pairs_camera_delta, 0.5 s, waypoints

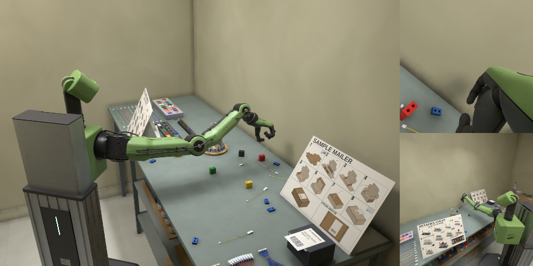R 335 40 1787, 24 94 26, 92 -30 26, 10, tips 18 29 106, 18 64 107, 6 44 74, -10 40 66. Base. Camera 913, -1 -91 -41

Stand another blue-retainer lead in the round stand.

position x=-2 y=+51 z=+40 rotation rx=+3.5 ry=+1.1 rz=+7.0 grip=+1 thumb thumb_x=+0 thumb_y=+0 thumb_z=+0 index index_x=-1 index_y=+0 index_z=+0 middle middle_x=+0 middle_y=+0 middle_z=+0 ring ring_x=+0 ring_y=+0 ring_z=+0 | base forward=+0 left=+0 turn_left=+0.0
